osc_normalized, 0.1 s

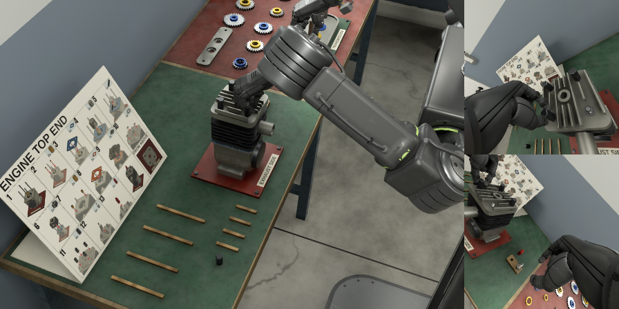R 454 -289 1072, 0 0 -100, 97 26 0, 15, tips 13 20 104, 13 58 105, 5 37 62, -8 34 55, -18 33 50. L 499 -15 1042, 1 2 -100, -90 -44 -1, 0, tips 6 -30 105, 22 -45 105, 5 -37 58, -9 -34 52, -18 -35 47. Base. Camera 150 930 1954, 26 -63 -73, -92 -38 1

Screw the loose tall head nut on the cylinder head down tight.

[0.000, 0.000, 0.000, 0.000, 0.000, 0.000, 0.64, 0.000, 0.000, 0.000, 0.000, 0.000, 0.000, 0.000, 0.000, 0.000, 0.000, 0.000, 0.000, 0.000, 0.000, 0.000, 0.000, 0.000, 0.000, 0.000, 0.000, 0.000, 0.96, -0.008, 0.007, 0.000, 0.007, -0.008, -0.001, 0.000, 0.000, 0.000, 0.000, 0.000, 0.000, 0.000, 0.000, 0.000, 0.000, 0.000, 0.000]
